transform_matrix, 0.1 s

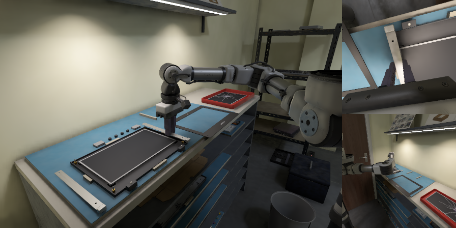R 699 -47 48, 3 0 -100, 11 99 0, 19. Base. Camera 345 513 376, 49 -79 -36, -85 -52 -2
matrix: -0.993 0.112 0.027 0.699 0.112 0.994 -0.003 -0.047 -0.027 0.000 -1.000 0.048; gripper: 0.019
base: 0.000 0.000 0.000

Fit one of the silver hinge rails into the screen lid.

matrix: -0.993 0.112 0.026 0.700 0.112 0.994 -0.003 -0.047 -0.026 0.000 -1.000 0.046; gripper: 0.012
